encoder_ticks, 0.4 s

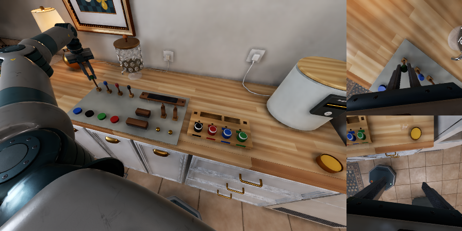R joints 157 78 -130 129 -64 103 -130, 370 -423 1227, 0 0 -100, 0 -100 0, 128. L joints 90 74 -92 40 -88 89 -154, 481 859 1031, 0 -1 -100, 86 -50 0, 22. Torso joints 783. Base. Head 30 50. Camera 121 40 1503, 56 32 -77, 50 -87 0
3838,2933,572,3516,1325,3219,564,128,3075,2893,1000,2503,1043,3060,291,22,783,0,0,2048,2389,2615

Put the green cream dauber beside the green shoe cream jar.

3839,2933,572,3516,1325,3220,564,128,3171,2912,1019,2587,983,3157,352,12,783,0,0,2048,2389,2615
